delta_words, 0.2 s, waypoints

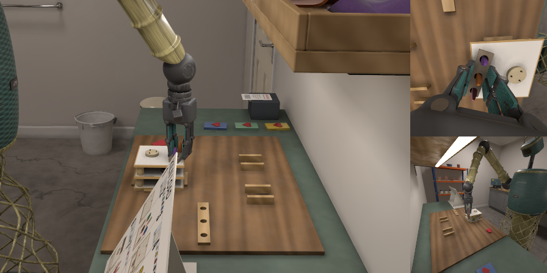R -60 549 1246, 0 100 1, -95 0 32, 28. Base. Camera 660, 1 38 93, 100 -2 0

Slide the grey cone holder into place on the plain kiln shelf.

R left 1 up 3 tipaway 0 close 6 B500500500
